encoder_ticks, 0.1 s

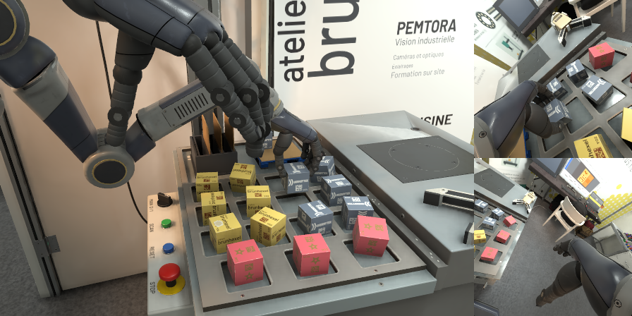R joints -83 78 47 113 -80 -100 -20, 398 -24 1040, 0 0 -100, 100 0 0, 96, tips 15 -12 123, 21 106 124, 4 106 125, -13 107 122, -28 104 102. L joints 44 31 -27 88 18 -78 -4, 547 379 786, 0 0 -100, -99 -16 0, 42, tips 16 -18 124, 21 -76 125, 4 -75 125, -12 -75 121, -28 -74 110. Torso joints 494. Base. Camera 458 -308 1157, -5 89 -44, 100 4 -2
1105,2939,2580,3337,1143,909,1817,96,15,-12,123,21,106,124,4,106,125,-13,107,122,-28,104,102,2554,2404,1738,3046,2254,1157,1997,42,16,-18,124,21,-76,125,4,-75,125,-12,-75,121,-28,-74,110,494,0,0,2048

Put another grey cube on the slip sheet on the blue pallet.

1104,2939,2580,3338,1143,909,1817,96,15,-12,123,21,106,124,4,106,125,-13,107,122,-28,104,102,2599,2464,1754,2996,2306,1144,1945,28,16,-38,120,21,-64,124,4,-69,124,-12,-71,121,-28,-72,110,495,0,0,2048
